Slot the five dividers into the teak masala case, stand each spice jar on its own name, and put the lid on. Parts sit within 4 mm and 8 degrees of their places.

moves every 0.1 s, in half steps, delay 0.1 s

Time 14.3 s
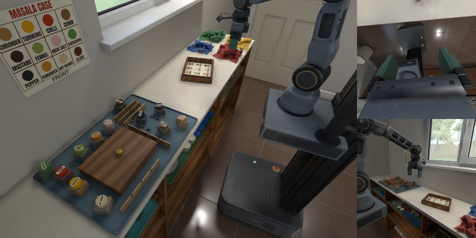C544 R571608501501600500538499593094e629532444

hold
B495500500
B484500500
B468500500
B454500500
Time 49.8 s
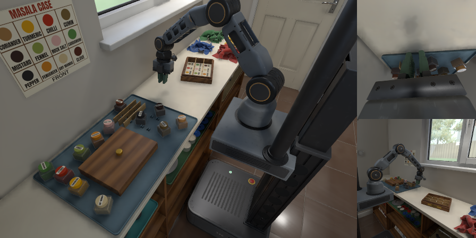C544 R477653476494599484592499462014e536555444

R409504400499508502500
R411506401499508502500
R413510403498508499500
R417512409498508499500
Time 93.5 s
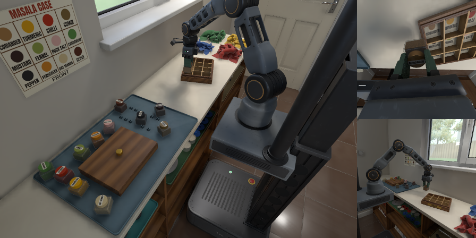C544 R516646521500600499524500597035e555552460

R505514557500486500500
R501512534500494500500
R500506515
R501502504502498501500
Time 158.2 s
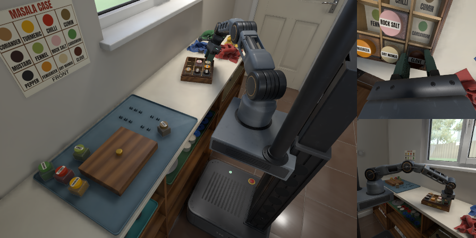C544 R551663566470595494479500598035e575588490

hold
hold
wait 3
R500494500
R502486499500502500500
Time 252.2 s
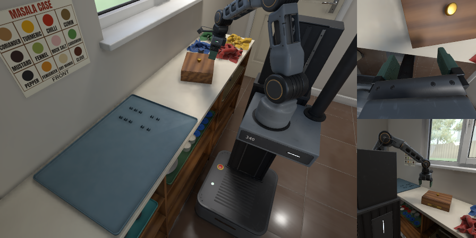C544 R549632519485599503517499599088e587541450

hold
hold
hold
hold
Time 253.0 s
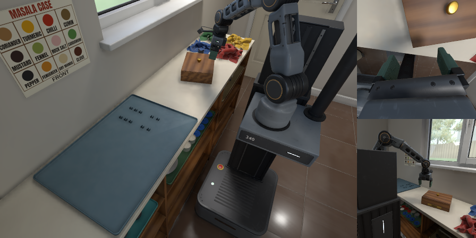C544 R549632519485599503517499599088e587542450

hold
hold
hold
hold
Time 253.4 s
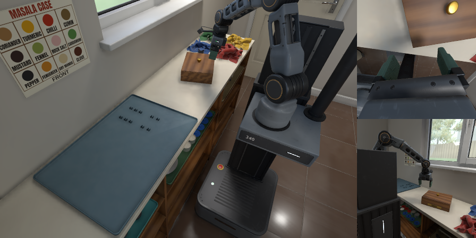C544 R549632519485599503517499599088e587542450

done
